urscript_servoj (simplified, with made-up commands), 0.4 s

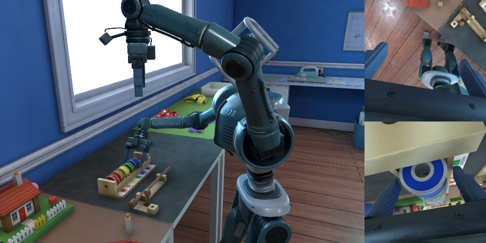R joints 32 54 -31 89 90 -68 128, 516 -281 57, 29 58 -76, -90 44 -1, 82. L joints 159 24 -137 66 -33 110 -155, 420 233 531, 0 0 -100, 0 -100 0, 110. Torso joints 481. Base. Camera 356 1055 694, -6 -95 -31, -100 7 -1
right: servoj([0.5531, 0.9396, -0.5436, 1.5552, 1.5738, -1.1837, 2.2362])
right: rq_move(65)
left: servoj([2.7794, 0.4132, -2.3958, 1.1447, -0.5829, 1.9267, -2.6991])
left: rq_move(0)
set_torso([0.481])
set_base([0.000, 0.000, 0.0000])

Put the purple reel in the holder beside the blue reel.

right: servoj([0.6737, 0.9874, -0.5708, 1.6026, 1.5251, -1.3315, 2.3053])
set_base([0.000, 0.000, -0.0002])
